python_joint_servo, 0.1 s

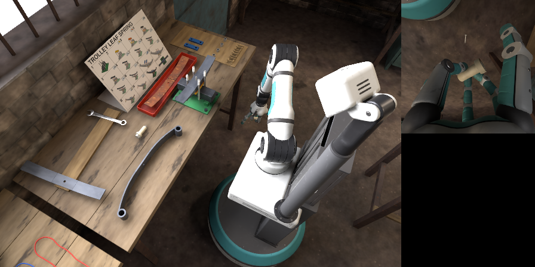R joints 68 56 108 1 16 -9, 235 -432 542, 0 0 -100, 50 -87 0, 17, tips 0 -15 146, 89 -29 145, 11 14 145, -11 14 146, -89 -29 145. Torso joints 539. Base. Camera 84 594 1923, 25 -47 -85, -89 -46 0
arm.servo_j([1.187, 0.976, 1.881, 0.012, 0.283, -0.152])
arm.gripper.move(0.017)
arm.move_thumb(0.000, -0.015, 0.146)
arm.move_index(0.089, -0.029, 0.145)
arm.move_middle(0.011, 0.014, 0.145)
arm.move_ring(-0.011, 0.014, 0.146)
arm.move_little(-0.089, -0.029, 0.145)
torso.move(0.539)
base.move(0.000, 0.000, 0.000)

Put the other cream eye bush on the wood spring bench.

arm.servo_j([1.185, 0.874, 1.961, 0.010, 0.307, -0.210])
arm.gripper.move(0.002)
arm.move_thumb(0.000, 0.002, 0.135)
arm.move_index(0.089, -0.028, 0.145)
arm.move_middle(0.009, 0.001, 0.139)
arm.move_ring(-0.011, 0.003, 0.141)
arm.move_little(-0.089, -0.029, 0.146)
